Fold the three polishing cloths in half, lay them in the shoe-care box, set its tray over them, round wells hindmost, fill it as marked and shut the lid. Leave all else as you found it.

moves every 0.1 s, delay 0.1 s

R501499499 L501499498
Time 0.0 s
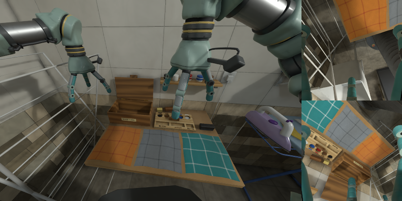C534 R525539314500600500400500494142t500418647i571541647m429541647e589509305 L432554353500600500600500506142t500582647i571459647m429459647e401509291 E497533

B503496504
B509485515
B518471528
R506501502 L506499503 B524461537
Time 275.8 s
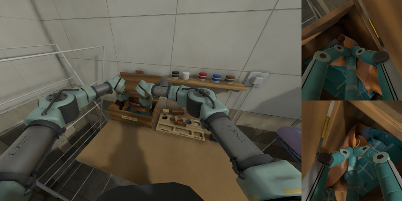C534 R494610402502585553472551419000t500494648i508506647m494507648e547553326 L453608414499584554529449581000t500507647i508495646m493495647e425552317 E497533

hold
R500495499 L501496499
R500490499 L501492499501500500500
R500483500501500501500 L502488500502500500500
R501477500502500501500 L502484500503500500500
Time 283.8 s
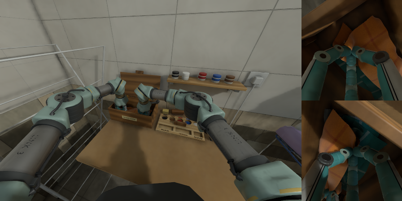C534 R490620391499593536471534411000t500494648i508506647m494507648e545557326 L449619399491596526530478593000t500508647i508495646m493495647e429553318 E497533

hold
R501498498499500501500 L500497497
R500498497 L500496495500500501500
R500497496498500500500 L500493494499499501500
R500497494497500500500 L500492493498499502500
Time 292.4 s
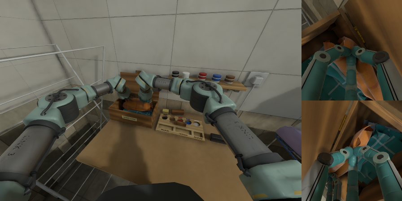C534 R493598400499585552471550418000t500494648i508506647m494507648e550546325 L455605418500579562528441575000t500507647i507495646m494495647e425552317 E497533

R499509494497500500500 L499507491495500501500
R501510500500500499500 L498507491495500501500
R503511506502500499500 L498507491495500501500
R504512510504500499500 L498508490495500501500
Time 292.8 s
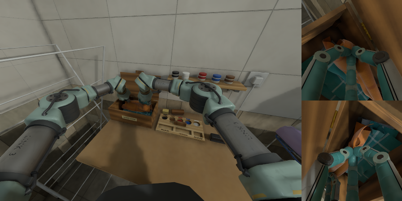C534 R492601399499587550471547417000t500494648i508506647m494507648e549547325 L454607416499582558529445578000t500507647i507495646m494495647e425552317 E497533

R505512511505500498500 L498509490495500501500
R504513509505500498500 L498509488495500501500
R503514505 L497509487494499501500
R501513501500500499500 L496509486493499501500
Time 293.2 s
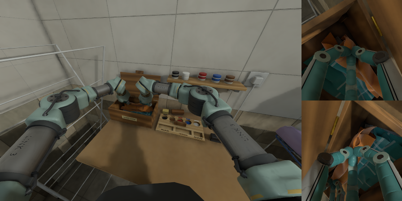C534 R494606403500584554472552419000t500494648i508506647m494507648e548551326 L453611413498585553530450581000t500507647i507495646m494495647e425553317 E497533

R499512495497500499500 L496509487492499502500
R498512490495500500500 L496508486491499502500
R497512487494501500500 L497507486491499503500
R498510485494501500500 L497505485491499503500
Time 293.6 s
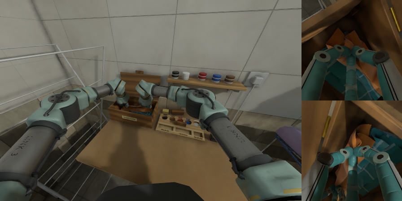C534 R493611402501585552472551418000t500494648i508506647m494507648e547554326 L452615408496589545530458586000t500508647i507495646m494495647e426553317 E497533

R497509485494500501500 L497504485491499503500
R497509485493500501500 L496503485491499504500
R497509485492499502500 L497503485492499504500
R496509485492499502500 L498503485492499505500
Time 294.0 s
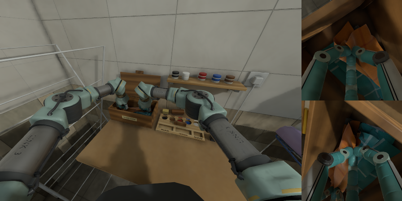C534 R492616397501589545471543414000t500494648i508506647m494507648e546555326 L450617403492594534530470591000t500508647i507495646m494495647e429553318 E497533

R496509485492499502500 L497502485492499505500
R497507486493500501500 L497501486492499505500
R497506487494500501500 L497500487493499504500
R497503490496500501500 L498499490495499503500
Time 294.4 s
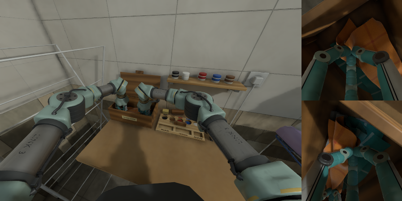C534 R490619392499593536471534411000t500494648i508506647m494506648e545557326 L449619398486596524530481593000t500508647i507495646m494495647e432552318 E497533

R498502492497500501500 L499499492496499502500
R499500494498500501500
R500500496 L500499496
hold
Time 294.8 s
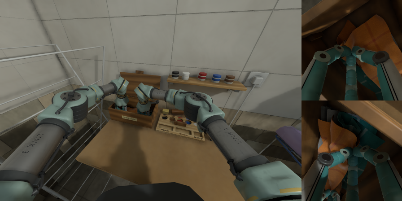C534 R489620390497594533471531409000t500494648i508506647m494506648e545557326 L448619397484597520530485594000t500508647i507495646m494495647e433552318 E497533

hold
hold
R501494499 L501494498501500500500
R502490499501500500500 L501490499502501500500
R502482500 L501483501504501500500
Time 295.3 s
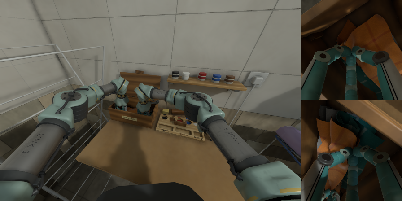C534 R489620390497594533471531409000t500494648i508506647m494506648e546556326 L449618397484597521530485594000t500508647i507495646m494495647e433551318 E497533

R502477500502500500500 L502479502505501499500
R502472502503500499500 L503474504507501498500
R503470503503500499500 L504471506508501498500
R504468504503500499500 L504471508508501498500
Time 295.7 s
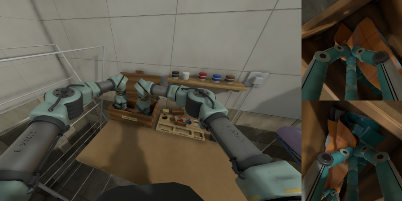C534 R490611391498593536471534410000t500494648i508506647m494506648e546551325 L449610399486595528531477592000t500508647i507495646m494495647e430546317 E497533

R504468505504500500500 L504471510509501497500
R504467507506500501500 L505472511510501497500
R504468509508500501500 L506473513512501497500
R505469511509500501500 L506474514513501497500
